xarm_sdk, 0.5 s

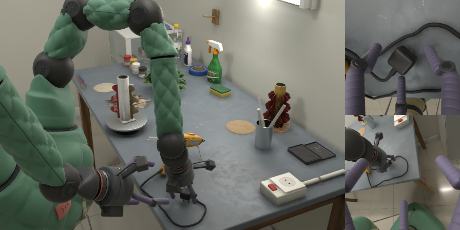R 436 -39 1000, 45 75 -48, 86 -51 1, 102. L 431 229 787, 6 36 -93, 84 -53 -15, 71. Camera 736 -713 1574, -31 83 -46, 94 35 0
right.set_servo_cartesian([436.0, -39.1, 999.6, 178.7, -61.0, 60.2])
right.set_gripper_position(850)
left.set_servo_cartesian([430.9, 229.2, 787.4, -170.8, -19.7, 54.6])
left.set_gripper_position(594)

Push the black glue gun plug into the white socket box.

right.set_servo_cartesian([436.0, -38.7, 999.6, 178.6, -61.1, 60.3])
left.set_servo_cartesian([432.5, 230.6, 788.5, -172.8, -15.4, 54.9])
